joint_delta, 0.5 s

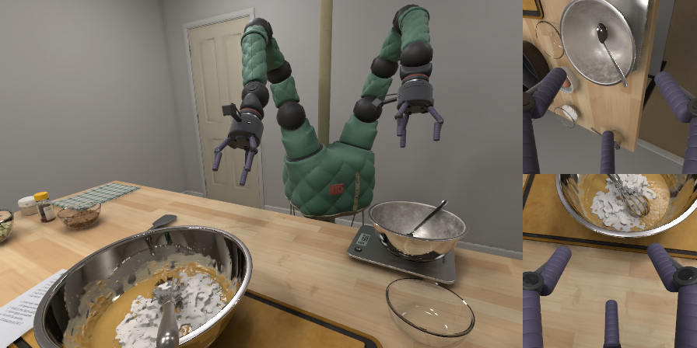R joints 30 -21 47 98 76 -13 66, 496 -501 1135, 62 -39 -68, -23 -92 32, 80. L joints -26 5 29 98 -23 28 113, 521 -36 1173, 40 -30 -87, -85 23 -47, 90. Torso joints 301. Camera 1083 -587 1311, -93 23 -29, 26 96 -5

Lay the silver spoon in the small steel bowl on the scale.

done
